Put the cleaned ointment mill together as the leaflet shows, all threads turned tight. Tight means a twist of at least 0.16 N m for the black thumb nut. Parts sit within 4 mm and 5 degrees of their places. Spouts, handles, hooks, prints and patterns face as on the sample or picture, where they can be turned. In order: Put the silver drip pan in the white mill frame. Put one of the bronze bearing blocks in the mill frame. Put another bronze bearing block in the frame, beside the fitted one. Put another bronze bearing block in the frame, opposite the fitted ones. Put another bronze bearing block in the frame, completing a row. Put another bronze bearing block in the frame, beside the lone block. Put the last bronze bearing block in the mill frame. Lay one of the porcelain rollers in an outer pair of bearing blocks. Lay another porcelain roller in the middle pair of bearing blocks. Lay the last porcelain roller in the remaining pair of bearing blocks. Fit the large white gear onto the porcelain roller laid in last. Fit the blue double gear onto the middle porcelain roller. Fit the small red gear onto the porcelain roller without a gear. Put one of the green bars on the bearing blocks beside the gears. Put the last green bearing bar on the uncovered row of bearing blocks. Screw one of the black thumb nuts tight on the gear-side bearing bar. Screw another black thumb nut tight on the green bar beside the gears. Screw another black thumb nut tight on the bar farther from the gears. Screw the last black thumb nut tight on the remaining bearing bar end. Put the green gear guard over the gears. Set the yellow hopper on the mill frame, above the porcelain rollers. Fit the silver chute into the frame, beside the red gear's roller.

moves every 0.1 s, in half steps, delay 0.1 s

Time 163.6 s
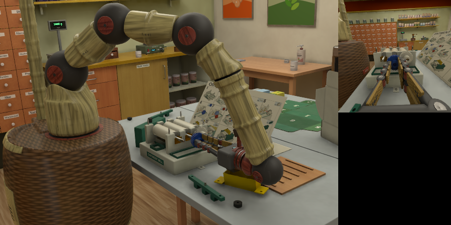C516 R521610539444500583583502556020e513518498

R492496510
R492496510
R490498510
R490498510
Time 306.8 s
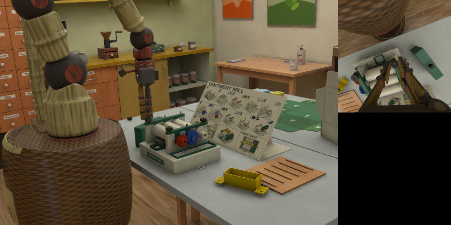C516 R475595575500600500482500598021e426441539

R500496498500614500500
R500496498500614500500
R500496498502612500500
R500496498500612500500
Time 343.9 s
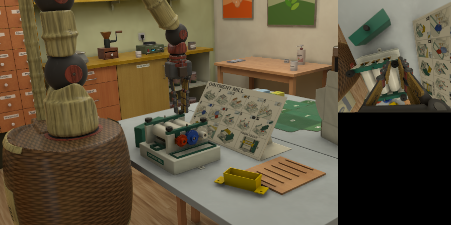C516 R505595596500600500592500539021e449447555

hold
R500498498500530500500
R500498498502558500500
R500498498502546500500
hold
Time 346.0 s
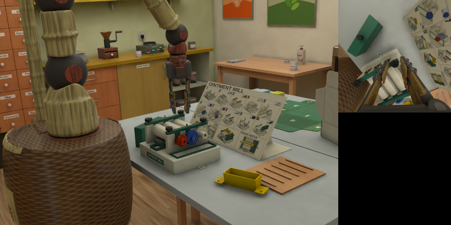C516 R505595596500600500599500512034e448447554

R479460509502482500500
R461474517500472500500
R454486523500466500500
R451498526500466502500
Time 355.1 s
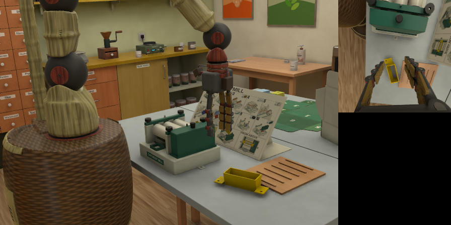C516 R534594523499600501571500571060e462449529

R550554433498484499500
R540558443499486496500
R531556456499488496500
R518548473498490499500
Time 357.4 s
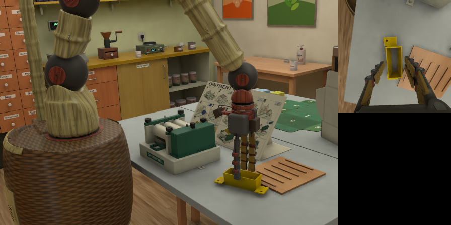C516 R547621505500600500558500581060e486467518

R496506501
hold
hold
hold
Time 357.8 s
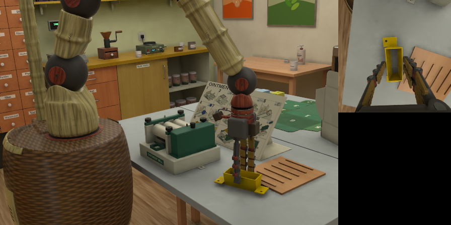C516 R547623506500600500558500581046e487469518

hold
hold
R498472500500502500493
R499448504500504500504
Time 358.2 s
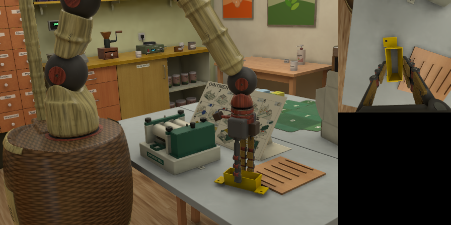C516 R547623506500600500559500581045e486468518

R497422515500510498500
R495410530500516500500
R495406548500518500500
R491414566500518502500
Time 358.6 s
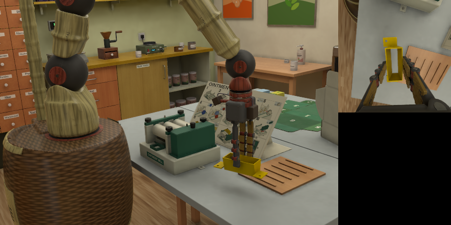C516 R547609509501600500564500577045e479460521

R487424579500518502500
R485434586500518502500
R478444591502520501500
R470450593502520501500
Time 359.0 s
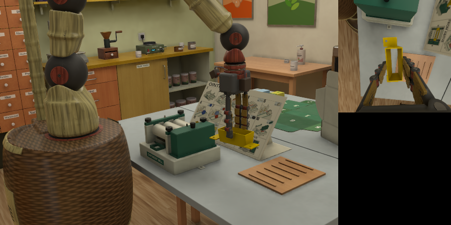C516 R544592527500600499575501566045e466450531

R464456592502518500500
R456464592502516500500
R445470591502510501500
R438476588
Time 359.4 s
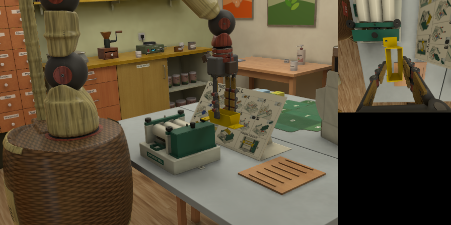C516 R538584544501600499582500557045e458446536

R431482582
R423490575
R417496568
R416504563
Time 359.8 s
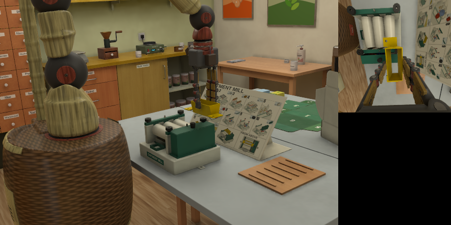C516 R523581561500600499583500556045e446443540

R420514553
R432522542
R455528527
R476532512
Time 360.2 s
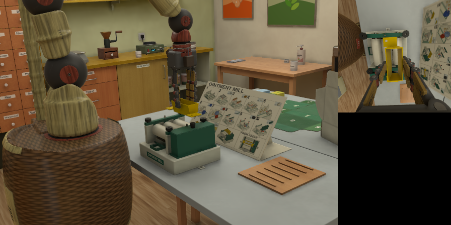C516 R506584574500600499583500556045e438442542

R491520504
hold
hold
R497498497
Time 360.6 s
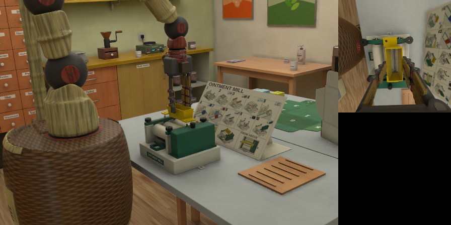C516 R504588575500600500583500555045e440443543

hold
R500502498
R501506498
R501508496
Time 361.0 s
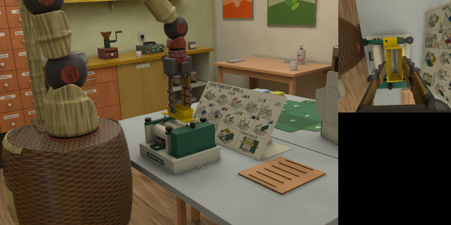C516 R504588575500600500583500556045e440443543

R499508496
R500506498
R500506498
R500506498
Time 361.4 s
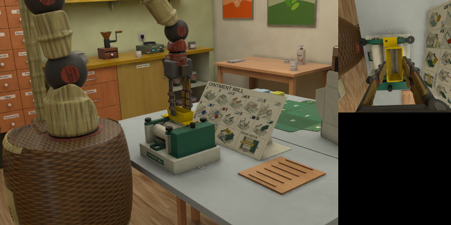C516 R504591575500600500583500556045e442444544

R500508498
hold
R500496498
hold
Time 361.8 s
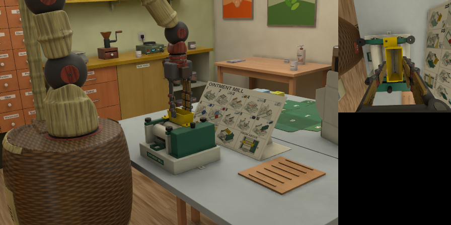C516 R504592575500600500583500556045e443444544

hold
R498498499
hold
hold
R500498498500500500515
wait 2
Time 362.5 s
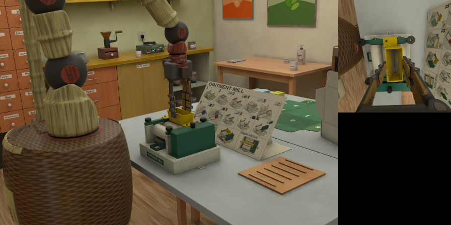C516 R504592575500600500583500556045e443444544

hold
R497496497
hold
hold
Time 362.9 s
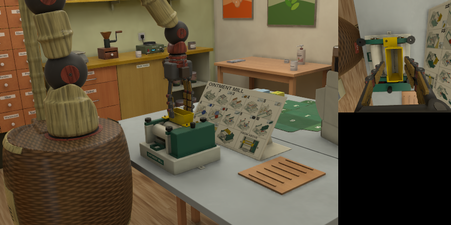C516 R504592575500600500583500556060e442444544

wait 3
R499498496
hold
hold
R500476498500498500460
R500456498500494500460
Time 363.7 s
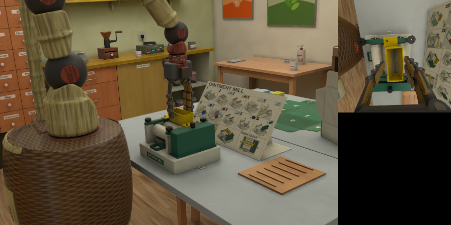C516 R504592574500600500583500556060e441443544

R495456503502482500460
R487470507500468500500
R485482514500462500462
R484486518500460500500
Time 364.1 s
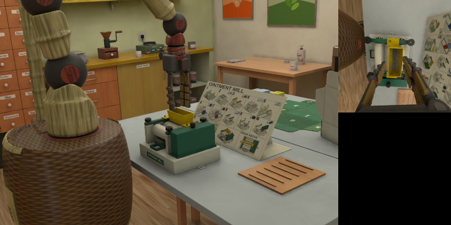C516 R503584576500600500572500569042e436441542

R480488519500460500500
R477490518500460500500
R477492518502462501500
R480494519502462501500
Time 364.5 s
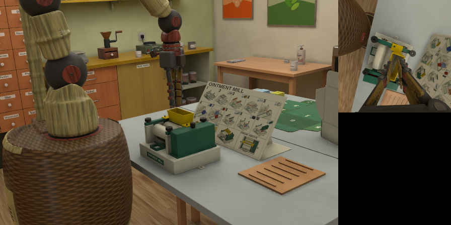C516 R498583580500600500549500587016e433441541

R480496519500460500500
R480496519500460500500
R480496519502462500500
R478496519502462500500
